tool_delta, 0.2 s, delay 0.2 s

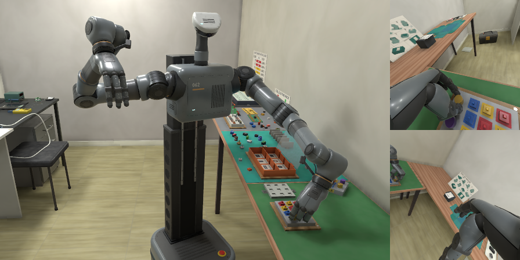R -232 210 858, 0 100 0, 47 0 -88, 96, tips 17 -13 122, 29 106 123, 6 107 125, -18 107 121. L 361 605 831, -13 96 26, 61 -13 78, 6, tips 16 -29 123, 25 -60 125, 6 -44 68, -13 -42 61. Base. Camera 644, 1 34 94, 100 -2 0

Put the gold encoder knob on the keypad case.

R500500500 L500500500500500500504t500503500i500497500m500499500r500500500 B500500500
